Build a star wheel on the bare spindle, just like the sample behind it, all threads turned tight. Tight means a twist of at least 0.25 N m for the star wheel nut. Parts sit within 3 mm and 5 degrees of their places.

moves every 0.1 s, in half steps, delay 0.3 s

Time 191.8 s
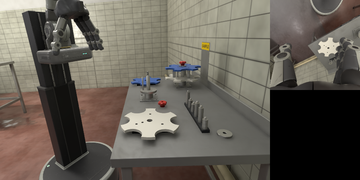C518 R444508419500600500560500580153t500408676i530590678m500590678r470590678e405393498

hold
B501500496
B504500487
B509500474
B514500461
R499502496 B517499449
R498500497 B520499439
B522499434
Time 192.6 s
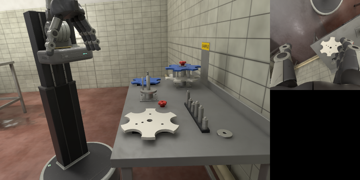C518 R440508414500600500564500577153t500408676i530590678m500590678r470590678e405393496

B524498429
B525498425
B525498427
B524498430
B523499434
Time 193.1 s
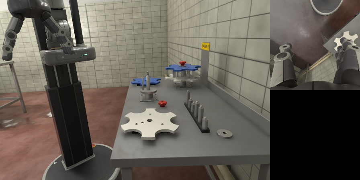C518 R418508392500600500581500558153t500408676i530590678m500590678r470590678e405393481

B520499442
B517499449
B514499459
B510499472
R503500500 B505500486
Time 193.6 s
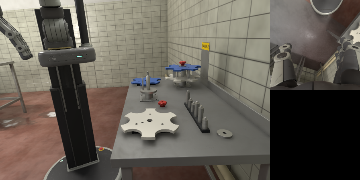C518 R391508376500600500593500536153t500408676i530590678m500590678r470590678e400393465

R504500502 B502500499
B502500511
B505500523
R502500499 B509500534
B512500545
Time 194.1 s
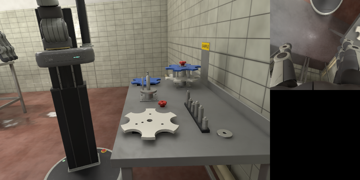C518 R384508373500600500595500530153t500408676i530590678m500590678r470590678e398393459

R503500500 B515500554
R503500500 B517501563
B518501569
B519501573
B520501576
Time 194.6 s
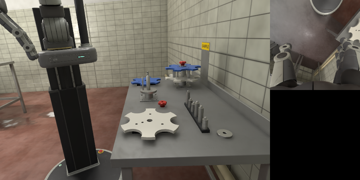C518 R407508368500600500590500545153t500408676i530590678m500590678r470590678e406393456

B521501579
R503500500 B521501578
B520501576
B519501573
B517501566
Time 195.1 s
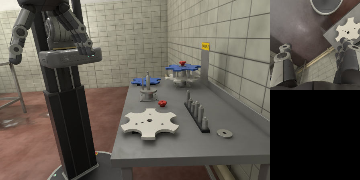C518 R450508369500600500573500568153t500408676i530590678m500590678r470590678e423393453

B515501558
R497500500 B513501549
B511501538
B508500526
B504500515
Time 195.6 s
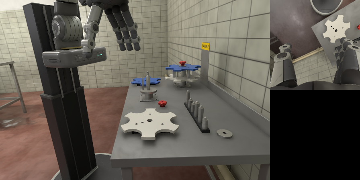C518 R486508380500600500554500584153t500408676i530590678m500590678r470590678e439393455

R496498498
hold
hold
hold
hold
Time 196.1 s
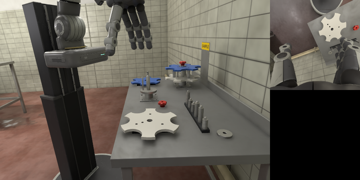C518 R495508384500600500548500588153t500408676i530590678m500590678r470590678e445393456

hold
Ri500501499r500501499
Ri500509496r500509496
Ri500517491r500517491
Ri500527485r500527485
Ri500520488r500520488
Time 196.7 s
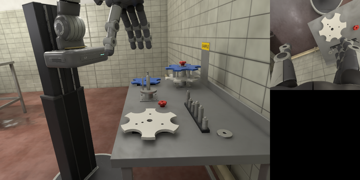C518 R494508384500600500548500588153t500408676i530591678m500590678r470591678e445393456

Ri500516489r500516489
Ri500510492r500510492
hold
hold
R508512517t500507500m500494500
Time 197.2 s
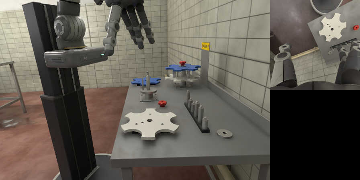C518 R494508384500600500548500588153t500407676i530620661m500590678r470620661e445393456

R515528536t500512500m500488500
R525546559500502500500t500511500m500489500
R532558576t500510499m500490499
R538566587500504500500t500508499m500490499
R541570591500504500500t500507500m500489500
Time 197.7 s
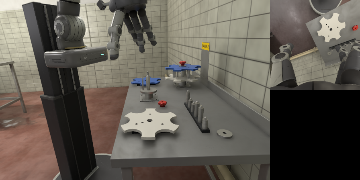C518 R497512389500600500549500587142t500416677i530623658m500581679r470623658e445393457

R540570593500504500500t500506500m500488500
R540570593502504499500t500507500m500488500
R540570593500504497500t500507500m500488500
R539572591499504498500t500508500m500488500
R540570593502504499500t500508499m500488500
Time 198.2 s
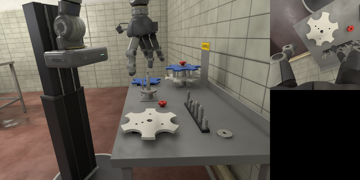C518 R507531414499600500552501585115t500427676i530623658m500565678r470623658e451394460

R540570593502504499500t500509500m500488500e561526524
R540570593502504499500t500509500m500490500
R540570593500504497500t500510500m500495500
R541570591500504497500t500510500m500496500
R541570591502504499500t500510500
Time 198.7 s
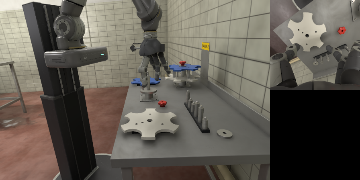C518 R519553442499600500556500583084t500439676i530623658m500545678r470623658e469402467

R541572591502504499500t500511500
R540574590500504497500t500502499i500501499m500494499r500501499
R534572582t500509499i500498501m500483497r500498501
R530568570t500501500i500501498m500499500r500501498
R522558549502500499500t500510499i500501499m500493499r500501499
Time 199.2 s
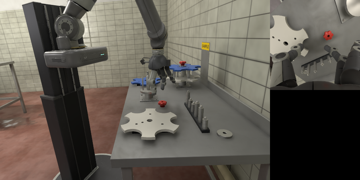C518 R528571465499600500559500580067t500451676i530623658m500542678r470623658e484412475

R512544526t500502500i500503497m500510501r500503497
R504524509i500503497m500507501r500503497
Rr500505496
Ri500507494r500505496
hold
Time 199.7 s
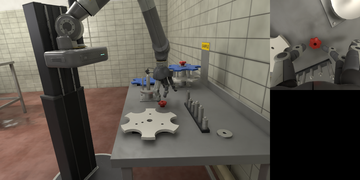C518 R534587479500600500560500580055t500458675i530619662m500536677r470619662e496426485

Rr500505496
hold
hold
R502518499r500502498
R502538499t500504500m500496500
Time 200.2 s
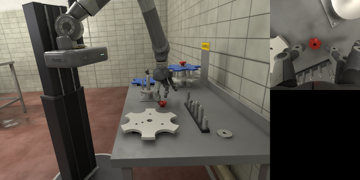C518 R534587479500600500560500580061t500457675i530624657m500541678r470623659e497426484

R502540499t500512500m500488500e522532506
R502530499m500488500r500502498e516524508
Rt500502500m500497499e508512501
R500504500t500503499i500498502m500493498r500500499
Rt500507498i500494505m500486496r500497503
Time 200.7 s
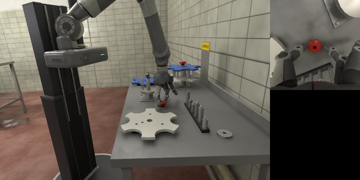C518 R535594479500600500560500580049t500462676i530625657m500534678r470623659e500431485

Rt500511497i500490508m500483495r500493505
R499498498m500485496r500493506
R502484496500498500500t500512498i500492506m500483496r500492506
R507470492500492500500i500492505r500492505
R513468480500482500500i500492505r500493505
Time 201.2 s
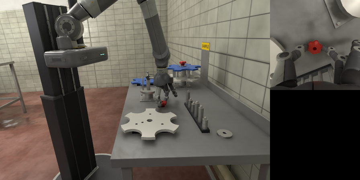C518 R534595479500600500560500580043t500465675i530618663m500531677r470616664e501433485

R522474469500472500500i500492505r500495503
R528488461500466500500t500511497i500492505r500494503
R531500459500466500500i500492505r500498501
R523516468500474500500i500492504r500497502
R514526479500484500500r500495502
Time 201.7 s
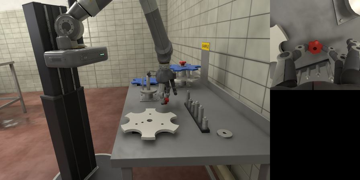C518 R539588473500600500543500590043t500466676i530605671m500532678r470605672e499429479

R507528492500492500500r500497502
R502522499i500497501r500498501
R500512500r500497501
Rr500499500
Rr500499500
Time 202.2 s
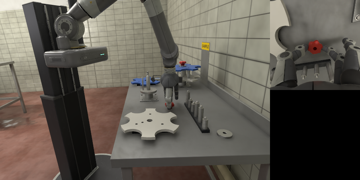C518 R543594468500600501529500596043t500466676i530597675m500532678r470601674e503434474

Rr500497501
Rt500508498m500487497r500497501
Rt500503499m500495499r500499500
R500500500500498500500t500499500m500501500r500502499
R500498500t500498500m500502500
R500494500500500500500t500497500m500503500
R500480500500502500500t500496500m500504500
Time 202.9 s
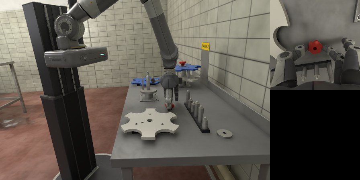C518 R543595468500600500529500596045t500465676i530595676m500533678r470597675e503435474

R498464497t500491500i500514493m500508500r500513493
R490458487t500493500i500520489r500519488
R480462473500504500500i500522486r500519488
R463470451500512500500i500515489r500515489
R447476430500518500500i500511491r500509493
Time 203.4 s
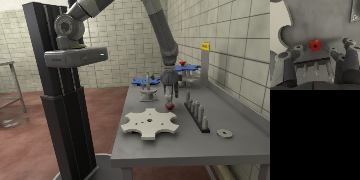C518 R543589467500600500529500596057t500459676i530602673m500539678r470604672e501432474

R437484417502522499500i500507494r500505495
R433488411503524500500r500503497
R433492408501524502500
R433496411500524500500
R437502417500522500500
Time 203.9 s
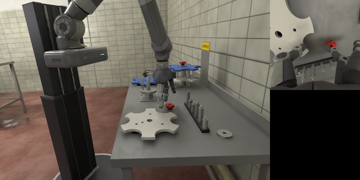C518 R530582450501600501543499590063t500456676i530623658m500542678r470623658e493423463

R445508427500518500500
R464518449500510500500
R480522473
R492516489498502501500
hold
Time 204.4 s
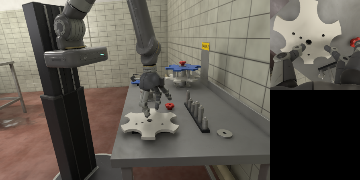C518 R513584427502600502560497580063t500456676i530624657m500542678r470624657e485421442

hold
hold
Rt500495501m500504501
Rt500476502i500499501m500524501r500499501
Rt500450496i500497502m500547496r500497502
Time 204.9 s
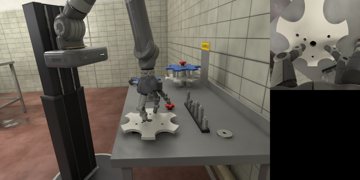C518 R512586425501600501561498579063t500456676i530624657m500542678r470624657e485422440

Rt500437484i500495502m500561486r500495502
Rt500446480i500496502r500496502
Rm500530486
Rt500483489m500517490
Rt500492494
Rt500497497
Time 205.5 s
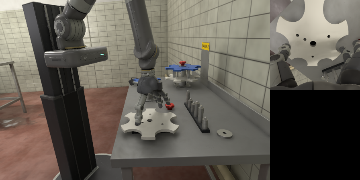C518 R512586425501600501561498579153t500398668i530619660m500601670r470619660e485422441

Rt500498498
Rt500498498
R498502501
R498516501
R500532503
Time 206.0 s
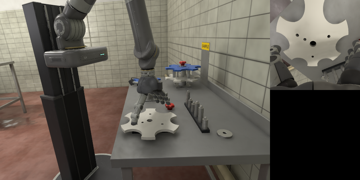C518 R512586425501600501561498579153t500381657i530619660m500617661r470619660e485422441

R501542502
R501542502
R500534500
R500524500t500504504i500495503m500495503r500495503
R500512500t500512511i500487509m500487509r500486509
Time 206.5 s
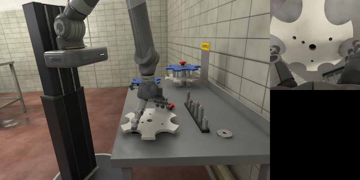C518 R512593426501600501561498579153t500381656i530619660m500618661r470619660e489427438

R499502498500498500500t500512511r500487508
Rt500514511i500501499m500490507r500501499
R498502501500500500500t500502500i500505496m500492505r500505496
R501502502m500493504r500504497
Rm500494504
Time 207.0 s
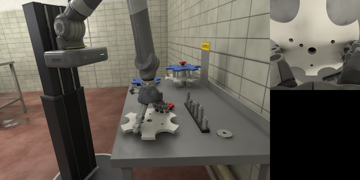C518 R512597426501600501560499580153t500386662i530614664m500605669r470613664e492432437

R500498500m500496503
Rt500504503i500498501m500499500r500498501
Rt500512508i500494504m500495502r500494504
R500498500t500521512i500490507m500490504r500489507
Rt500522512i500490507m500489505r500489507
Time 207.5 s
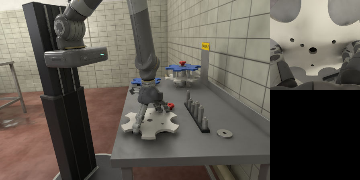C518 R512597426501600501560499580153t500387662i530618661m500599673r470616661e492432437

Rt500521511i500490507m500488505r500489507
R500498500m500488505r500489506
R498480501t500520510i500490506m500487505
R499456506502502499500e480464520
R502430519502506499500e471442542
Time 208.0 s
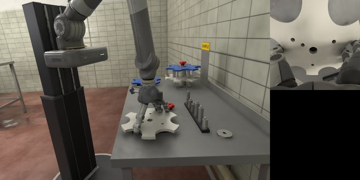C518 R512596426501600501560499580153t500391665i530615663m500597674r470613663e491431437

R502412536500508500500e464430562
R505412554498512501500
R507422570500514500500
R509434581500514500500
R509442588500514500500
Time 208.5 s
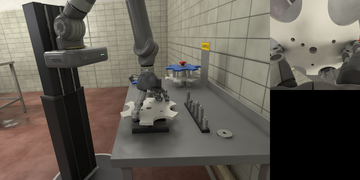C518 R512581431502600501564498577153t500391665i530615663m500597674r470613663e485420445

R508450594501514502500
R508454594501514502500
R508454594498514501500t500519509m500486505
R508452594498514501500
R508454594500514500500
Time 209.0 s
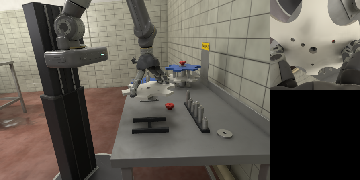C518 R514564455502600501575498567153t500391665i530615663m500597674r470613663e476406468

R508454594503514500500
R508454594501514502500e459484551
R508454594500514500500e459488549
R508454597500512500500e461490537
R509458596500510500500e466494531
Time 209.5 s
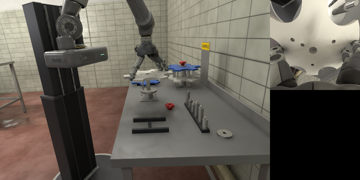C518 R516552481502600501584498555153t500391664i530614663m500596674r470612663e464399486

R509470596500506500500e481500532
R508488594e495506534
R507520575e517518540
R504548552
R502562526t500518510i500492505m500486506
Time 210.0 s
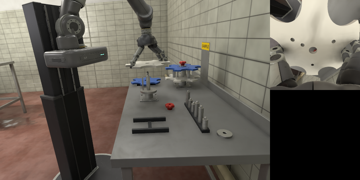C518 R518542507502600500589499546153t500391664i530614663m500596674r470612663e455397497

R502564509
R500554500
R500540497
R499520498
R499504498502500499500
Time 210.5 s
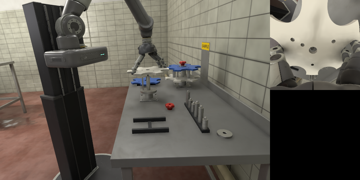C518 R519557518501600499588499547153t500390664i530614663m500596674r470612664e463404507

R499496498
Rt500518509m500485505r500492505
hold
hold
hold
